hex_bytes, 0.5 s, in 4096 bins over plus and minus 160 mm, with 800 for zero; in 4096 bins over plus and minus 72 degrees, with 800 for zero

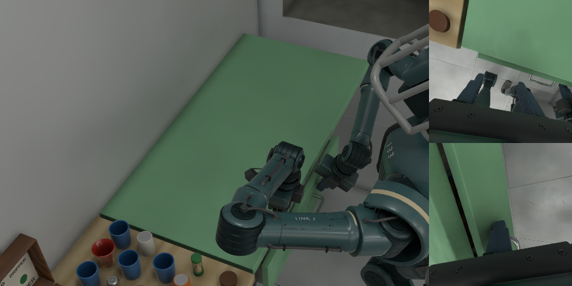R 194 1462 1340, -38 87 30, 80 48 -36, 0. L 63 1295 1099, -8 100 3, 38 0 92, 64. Base. Camera 2174, -6 68 73, 100 8 0

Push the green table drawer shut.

80175586180F8027FBFF88008008008008008006A9800800800
